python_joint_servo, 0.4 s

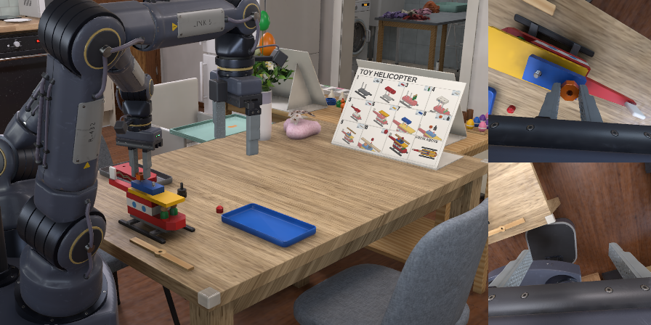R joints -24 5 -6 90 -19 91 19, 385 -204 357, 0 0 -100, 0 -100 0, 110. L joints -50 53 -91 114 43 60 160, 386 299 137, 0 0 -100, -58 81 0, 25. Torso joints 465. Base. Camera -161 -1186 693, 47 82 -32, 87 -50 0
right.servo_j([-0.417, 0.093, -0.099, 1.579, -0.323, 1.583, 0.332])
right.gripper.move(0.110)
left.servo_j([-0.876, 0.921, -1.590, 1.989, 0.758, 1.041, 2.791])
left.gripper.move(0.025)
torso.move(0.465)
base.move(0.000, 0.000, 0.000)

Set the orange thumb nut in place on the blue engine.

left.servo_j([-0.871, 0.916, -1.574, 1.994, 0.756, 1.024, 2.761])
left.gripper.move(0.015)
